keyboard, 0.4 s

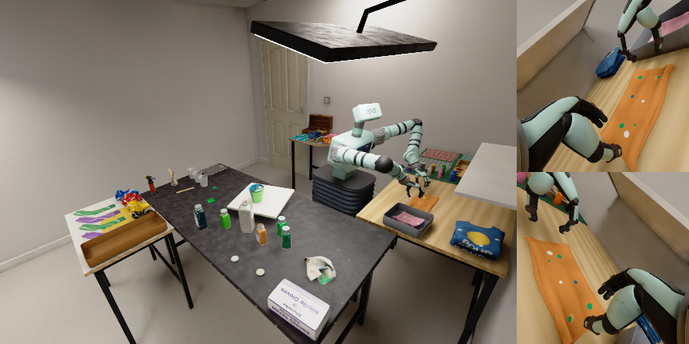R 920 838 1281, 16 98 -8, 90 -18 -40, 40, tips 13 13 105, 18 65 105, 3 66 105. L 1048 841 1418, 6 98 -16, -34 17 93, 40, tips 13 -13 105, 17 -65 105, 4 -65 105. Base. Camera 1704, -3 42 91, 100 8 0

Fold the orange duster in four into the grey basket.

R> d13 r8 s5 i1 q4 j2 L> r7 s6 i2 e4 j1 x1
